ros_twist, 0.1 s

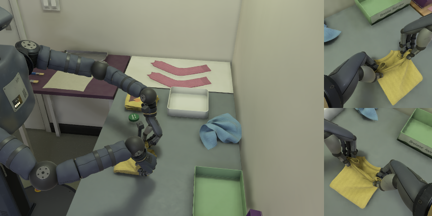R 619 -69 58, -48 33 -81, 88 19 -44, 2, tips 14 36 126, 19 53 126, 3 53 127, -13 48 122, -28 49 109. L 622 48 58, -48 -32 -81, -87 19 44, 0, tips 15 -37 126, 20 -53 126, 5 -51 127, -13 -47 122, -28 -49 109. Base. Camera 802 -962 1042, -8 79 -60, 99 11 1

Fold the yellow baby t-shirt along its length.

right_twist: {linear: {x: 0.009, y: -0.002, z: -0.038}, angular: {x: 0.00, y: 0.09, z: -0.04}}
right_gripper: {position: 0.000}
right_thumb: {thumb_x: 0.000, thumb_y: 0.000, thumb_z: 0.000}
right_index: {index_x: 0.000, index_y: 0.000, index_z: 0.000}
right_middle: {middle_x: 0.000, middle_y: 0.000, middle_z: 0.000}
right_ring: {ring_x: 0.000, ring_y: 0.000, ring_z: 0.000}
right_little: {little_x: 0.000, little_y: 0.000, little_z: 0.000}
left_twist: {linear: {x: 0.014, y: -0.001, z: -0.036}, angular: {x: 0.02, y: 0.03, z: 0.00}}
left_gripper: {position: 0.000}
left_thumb: {thumb_x: 0.000, thumb_y: 0.000, thumb_z: 0.000}
left_index: {index_x: 0.000, index_y: 0.000, index_z: 0.000}
left_middle: {middle_x: 0.000, middle_y: 0.000, middle_z: 0.000}
left_ring: {ring_x: 0.000, ring_y: 0.000, ring_z: 0.000}
left_little: {little_x: 0.000, little_y: 0.000, little_z: 0.000}
cmd_vel: {linear: {x: 0.000, y: 0.000}, angular: {z: 0.00}}
